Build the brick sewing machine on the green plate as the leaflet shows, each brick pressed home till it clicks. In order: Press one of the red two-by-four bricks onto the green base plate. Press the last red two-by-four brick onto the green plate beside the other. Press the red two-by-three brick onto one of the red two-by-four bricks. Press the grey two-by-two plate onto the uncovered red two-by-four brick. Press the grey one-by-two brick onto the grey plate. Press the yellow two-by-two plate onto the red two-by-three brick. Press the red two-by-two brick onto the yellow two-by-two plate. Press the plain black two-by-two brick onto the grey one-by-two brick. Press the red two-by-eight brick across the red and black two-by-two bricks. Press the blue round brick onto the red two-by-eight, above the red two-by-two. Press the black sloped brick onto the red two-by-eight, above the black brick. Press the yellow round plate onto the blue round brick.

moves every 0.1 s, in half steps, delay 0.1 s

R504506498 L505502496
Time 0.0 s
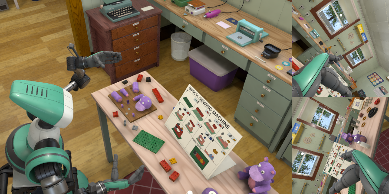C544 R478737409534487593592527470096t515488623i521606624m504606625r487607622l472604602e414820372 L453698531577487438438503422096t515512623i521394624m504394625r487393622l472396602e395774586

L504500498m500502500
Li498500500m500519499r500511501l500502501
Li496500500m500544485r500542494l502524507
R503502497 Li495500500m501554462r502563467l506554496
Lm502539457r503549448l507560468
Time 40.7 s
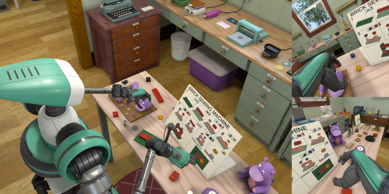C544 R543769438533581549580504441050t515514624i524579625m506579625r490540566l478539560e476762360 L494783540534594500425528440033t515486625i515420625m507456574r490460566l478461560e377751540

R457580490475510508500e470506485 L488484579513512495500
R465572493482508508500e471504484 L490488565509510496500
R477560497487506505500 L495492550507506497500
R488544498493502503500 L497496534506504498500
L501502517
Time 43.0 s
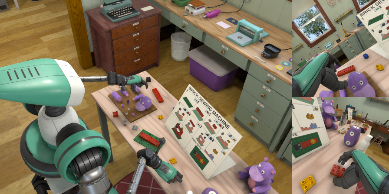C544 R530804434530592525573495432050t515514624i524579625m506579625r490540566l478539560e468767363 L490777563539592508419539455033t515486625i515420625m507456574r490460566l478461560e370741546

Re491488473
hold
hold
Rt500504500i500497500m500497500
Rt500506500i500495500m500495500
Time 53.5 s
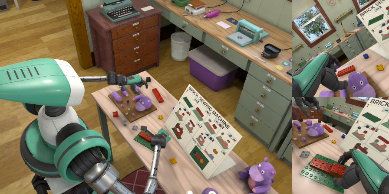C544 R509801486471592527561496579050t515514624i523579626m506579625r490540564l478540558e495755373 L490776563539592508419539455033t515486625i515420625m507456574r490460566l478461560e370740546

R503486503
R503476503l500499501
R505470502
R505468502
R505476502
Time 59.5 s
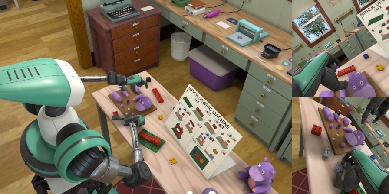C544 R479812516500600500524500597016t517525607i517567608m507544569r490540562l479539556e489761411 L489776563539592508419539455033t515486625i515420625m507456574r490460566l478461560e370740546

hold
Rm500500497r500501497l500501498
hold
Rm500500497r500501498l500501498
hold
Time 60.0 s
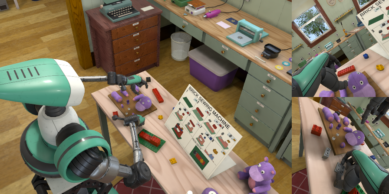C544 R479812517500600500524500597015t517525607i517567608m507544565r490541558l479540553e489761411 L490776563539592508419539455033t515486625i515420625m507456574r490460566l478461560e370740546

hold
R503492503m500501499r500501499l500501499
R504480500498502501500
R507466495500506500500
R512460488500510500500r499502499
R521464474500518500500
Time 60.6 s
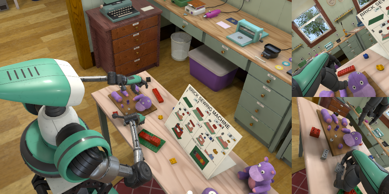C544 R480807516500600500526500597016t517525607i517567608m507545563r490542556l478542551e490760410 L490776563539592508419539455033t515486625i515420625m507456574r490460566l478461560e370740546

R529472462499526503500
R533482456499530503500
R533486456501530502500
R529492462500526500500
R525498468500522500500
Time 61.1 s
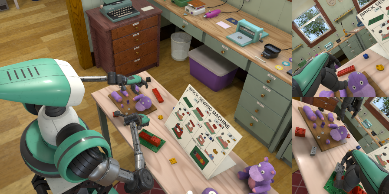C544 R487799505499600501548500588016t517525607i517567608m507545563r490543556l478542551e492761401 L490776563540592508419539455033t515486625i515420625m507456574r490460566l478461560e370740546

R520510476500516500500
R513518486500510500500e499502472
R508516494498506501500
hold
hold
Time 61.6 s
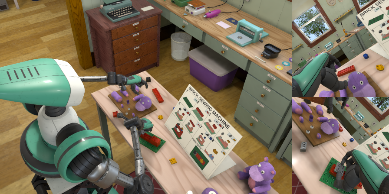C544 R491800499499600502559499581016t517525607i517567608m507545563r490543556l478542551e492762396 L490776563539592508419539455033t515486625i515420625m507456574r490460566l478461560e370740546

hold
R501504502
R501506502
R502514504503500503500
R503522507507500506500
R505524507505500507500
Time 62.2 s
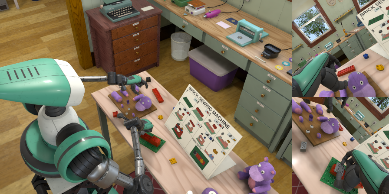C544 R491801499498600502559499580016t517525607i517567608m507545563r490543556l478542551e491762396 L490776563539592508419539455033t515486625i515420625m507456574r490460566l478461560e370740546

R503522503
R503520501
R502516504
R502512504
R501510502500498500500
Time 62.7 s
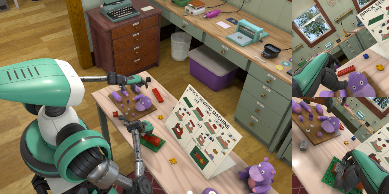C544 R491804500495600505560499580016t517525607i517567608m507545563r490543556l478542551e490763395 L489776563540592508419539455033t515486625i515420625m507456574r490460566l478461560e370740546

hold
hold
R503514501t499504499i502492497m500500501r500500501
R503518501t499508497i502488495l501500501
R503520501t499511496i502486494
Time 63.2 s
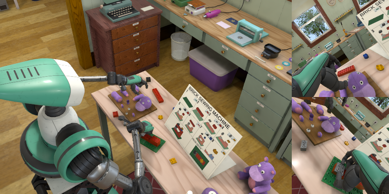C544 R491805500495600506559498581016t517525607i518567608m507545563r490543556l478542551e490763395 L489776563539592508419539455033t515486625i515420625m507456574r490460566l478461560e370740546

R501522502
R503524501t500511496r500500499
R503524501m500500499l500500499
hold
hold
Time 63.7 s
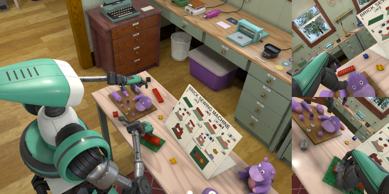C544 R491806500495600506559498581015t516525606i517567607m507545563r490543556l478542551e490763395 L489776562540591508419539455033t515486625i515420625m507456574r490460566l478461560e370740546

hold
R503520501
R504516500
R504512500
R503510501
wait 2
R503504503500500500500
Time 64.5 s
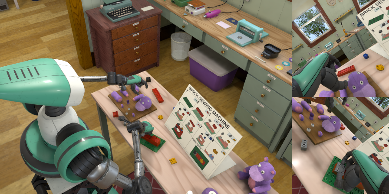C544 R491806500495600505559499581015t516525606i517567607m507545563r490543556l478542551e490763395 L489776563540592508419539455033t515486625i515420625m507456574r490460566l478461560e370740546

hold
R503504503
Rt501511495
Rt501510496i502488495
Rt501505498i501494498
Rt500499500i500500501
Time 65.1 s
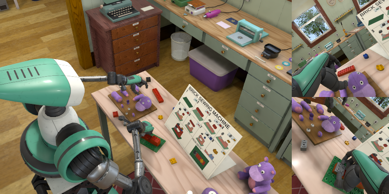C544 R491805500495600505559499581015t516525607i517566608m507545563r490543556l478542551e490763395 L489776563539592508419539455033t515486625i515420625m507456574r490460566l478461560e370740546

Ri500501500
Rt499498500i500501499
Rt499497500i500502499
Rt499495501i499504500
Rt499492500i499509500m500499505r500498504l500499504
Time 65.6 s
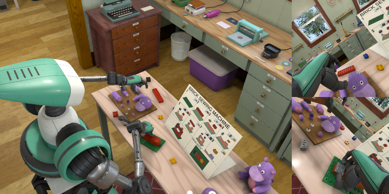C544 R491806500495600505559499581020t516522607i517569608m507545563r490543556l478542551e490763395 L489776563539592508419539455033t515486625i515420625m507456574r490460566l478461560e370740546

Rt500495500i499507500m500499506r500499504l500499503
Rm500500506r500498506l501498505
Rm500500506r500500504l500500503
Rm500500505r500500503l500500503
Rm500500504r500500502l500500502
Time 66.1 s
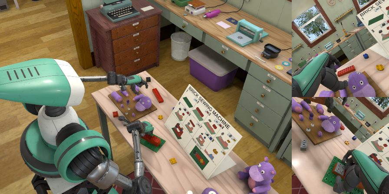C544 R491806500495600505559499581029t516516607i516577608m507544571r490541562l478540556e490763395 L490776563539592508419539455033t515486625i515420625m507456574r490460566l478461560e370740546

R503506501r500500502
R503508501r500500502l501500501
Rl501500501
R503504501r500499501
R501494502r500499501l500499501
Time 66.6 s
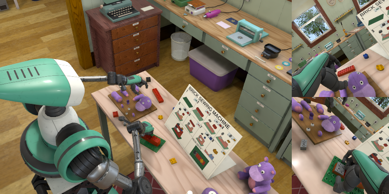C544 R491806500495600505559499581029t516516607i516577608m507544574r490541565l479540558e490763395 L490776563539592508419539455033t515486625i515420625m507456574r490460566l478461560e370740546

R500484500
R502478499
R503480501
R503488501
hold
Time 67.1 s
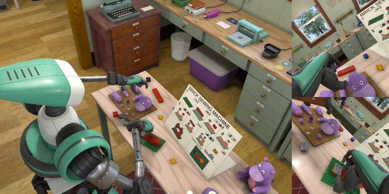C544 R491801500495600505559499581029t516516607i516577608m507544574r490540566l478539559e491762394 L490776563539592508419539455033t515486625i515420625m507456574r490460566l478461560e370740546

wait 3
R502506504
R500506504
hold
hold
Rt500502500i500499500
R503504503t501506499i501495500
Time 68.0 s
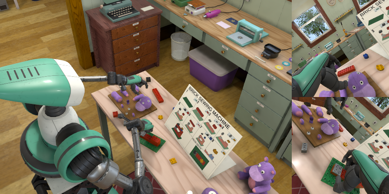C544 R490801500495600505559499581029t516516607i516577608m507544574r490540566l478539559e491762395 L490776563539592508419539455033t515486625i515420625m507456574r490460566l478461560e370740546

hold
Ri501495500
Ri500495500
Rt500501500i500495500
Rt500501500i500495500
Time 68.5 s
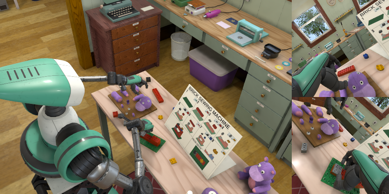C544 R490801500495600505559499581019t517522606i517569608m507544574r490540566l478539559e491762395 L490776563539592508419539455033t515486625i515420625m507456574r490460566l478461560e370740546

Rt501503500i501495500
Rt501504500i501495500
Rt501504500i501495500
Rt500504500i500495500
Rt500504500i500495500
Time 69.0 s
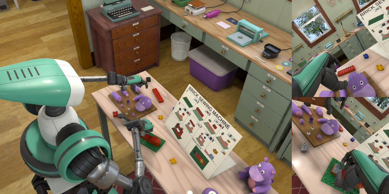C544 R490801500495600505559499581011t518527606i518562608m507544574r490540566l478539559e491762395 L490776563539592508419539455033t515486625i515420625m507456574r490460566l478461560e370740546

Rt500504500i500495500
Rt500504500i501495500
Rt500504500i501495500
Rt500504500i501495500
Rt500504500
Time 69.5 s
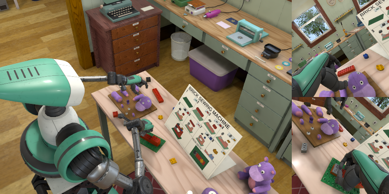C544 R490801500495600505559499581000t517534606i519554608m507544574r490540566l478539559e491762395 L490776563539592508419539455033t515486625i515420625m507456574r490460566l478461560e370740546

Rt500504500
Rt500504500
Rt500503500
Rt500504500
R503506503t500505500
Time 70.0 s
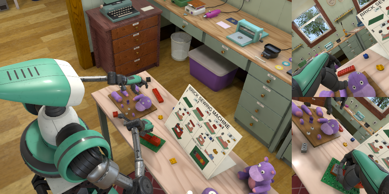C544 R490801500495600505559499581000t517539607i520552608m507544574r490540566l478539559e491762395 L490776563539592508419539455033t515486625i515420625m507456574r490460566l478461560e370740546

Rt500502498i500497498m500500499r500500499
Rt500502498m500500497r500500497l501501498
hold
Rt501502499m500500497r500500497l501500497
Rm500500497r500501498l500500498
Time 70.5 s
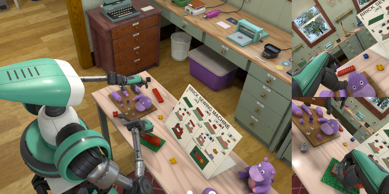C544 R491801500495600505559499581000t517540606i519551608m507544571r490540563l479540557e491762395 L490776563539592508419539455033t515486625i515420625m507456574r490460566l478461560e370740546

Rr500501498
R503506503l500501499
hold
Rr500500499
R501506502
Rt500501499
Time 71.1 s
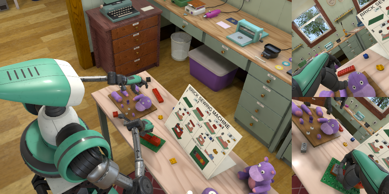C544 R491801500495600505559499581000t518540606i519551608m507544569r490541561l479540555e491762395 L490776563539592508419539455033t515486625i515420625m507456574r490460566l478461560e370740546

Ri500498499
R503504503
R503508503
R503512503
R503514501
R503514503
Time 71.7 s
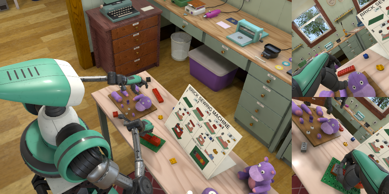C544 R491802500495600505559499581000t517539606i519551608m507544569r490541561l479540555e491762395 L490776563539592508419539455033t515486625i515420625m507456574r490460566l478461560e370740546

R503516503
R502514504
R501518502t501504498i501497498
R501522502t501508497i501494496m500500498r500501499l500500499
R503524501t502509497i502492495m500500497r500501498l500500498
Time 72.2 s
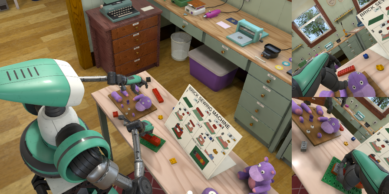C544 R491803500495600506559498581000t517540605i519551607m507544569r490541561l479540555e490763394 L489776562540592508419539455033t515486625i515420625m507456574r490460566l478461560e370740546

R503526503r500501497l500501498
R503532503m500500497l500501498
R503534501t502509497i502492496r500501498l500501498
R503538501m500501498r499501498
R504542500i502491496
R504544498m500501499
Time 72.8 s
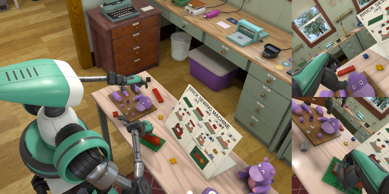C544 R491804500495600506559498581000t517540604i519551606m507544564r490543557l478542552e490763395 L489776562540591508419539455033t515486625i515420625m507456574r490460566l478461560e370740546

Rt502509498
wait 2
R502534499
R502526499
R503518501
R503508501
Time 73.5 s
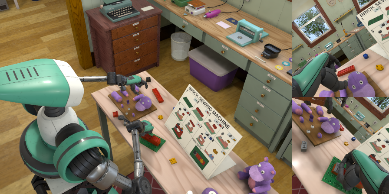C544 R491804500495600506559498581000t517540604i519550606m507545563r489543556l478542551e490763395 L489776562540591508419539455033t515486625i515420625m507456574r490460566l478461560e370741546

R503500501
R503494501i502492495
R503486501
R503484501
R503490503e506496489
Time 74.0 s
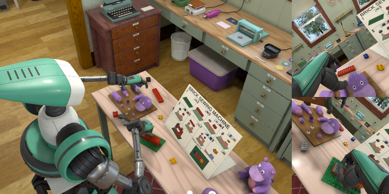C544 R491801500495600505559499581000t517541605i519550608m507545563r489543556l478542551e490763395 L490776563539592508419539455033t515486625i515420625m507456574r490460566l478461560e370740546

R502500504
hold
hold
R504488500t502507497i502493496m500500498r500501499l500501499 L498506496497494499500
R507474497500502500500t501501500i501499499r500501498l500501498 L493510490494488500500
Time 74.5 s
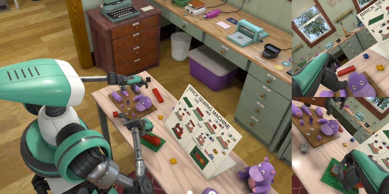C544 R491800500495600505559499581000t517541605i519550608m507545563r489543556l478542551e491762395 L490776563539592508419539455033t515486625i515420625m507456574r490460566l478461560e370741546

R520468485497506499500t501500500m500499501r500500501l501499500 L488512481493482503500
R533470471497512499500i501500499m499499504r500499503l501498502 L485514474491478504500
R550486453497520499500m499499505r500498504l501498503 L480516467488472503500
R561506438497526499500t500501499i500499499l501499503 L476518463486468504500
R566514431497528497500m500500502r500499502 L475518461486468502500
